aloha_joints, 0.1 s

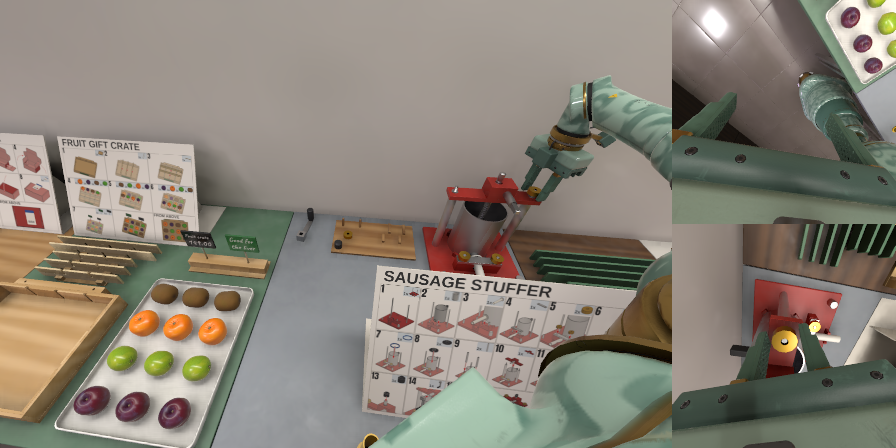R joints 85 83 -84 50 -121 105 37, 340 -725 229, 0 1 -100, -97 23 1, 36. L joints 137 96 -112 124 152 -139 84, 301 443 342, 1 0 -100, 0 -100 0, 110. Torso joints 404. Base. Camera 116 -41 625, 63 -36 -69, -49 -87 0
[2.391, 1.672, -1.959, 2.161, 2.651, -2.434, 1.462, 1.00, 1.476, 1.444, -1.473, 0.870, -2.107, 1.831, 0.649, 0.33, 0.404, 0.000, 0.000, 0.000]

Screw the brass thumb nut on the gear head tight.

[2.391, 1.672, -1.960, 2.160, 2.651, -2.434, 1.462, 1.00, 1.479, 1.442, -1.475, 0.861, -2.104, 1.832, 0.117, 0.33, 0.404, 0.000, 0.000, 0.000]
